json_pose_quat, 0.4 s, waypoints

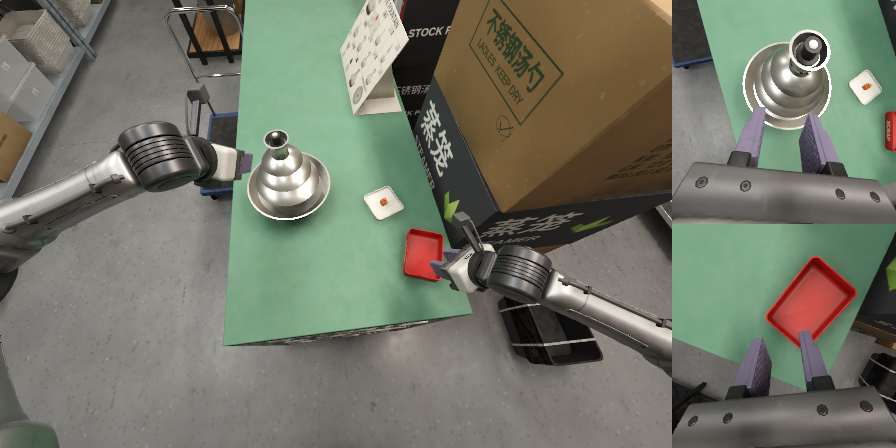R 405 -232 155, 36 30 -88, 65 -76 0, 33. L 544 225 311, 63 -16 -76, -24 -97 1, 39. Base. Camera 221 4 714, 43 3 -90, 6 -100 0
{"right": {"position": [0.405, -0.232, 0.155], "rotation": [0.084, -0.911, -0.334, -0.226], "gripper": 0.033}, "left": {"position": [0.544, 0.225, 0.311], "rotation": [0.045, 0.931, -0.112, 0.343], "gripper": 0.039}, "base": [0.000, 0.000, 0.000]}

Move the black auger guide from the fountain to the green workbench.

{"left": {"position": [0.585, 0.194, 0.318], "rotation": [0.078, 0.810, -0.111, 0.570]}}
